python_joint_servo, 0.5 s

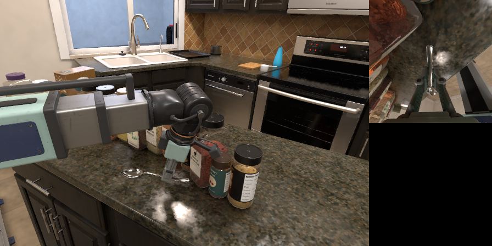R joints 21 92 55 59 13 -102 27, 565 -144 61, -9 27 -96, -73 -67 -12, 9. Torso joints 688. Camera 254 -530 456, 62 65 -44, 73 -68 3
arm.servo_j([0.368, 1.597, 0.055, 0.059, 0.229, -1.780, 0.473])
arm.gripper.move(0.009)
torso.move(0.688)

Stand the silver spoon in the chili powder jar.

arm.servo_j([0.281, 1.778, 0.031, 0.035, 0.191, -1.702, 0.715])
arm.gripper.move(0.000)
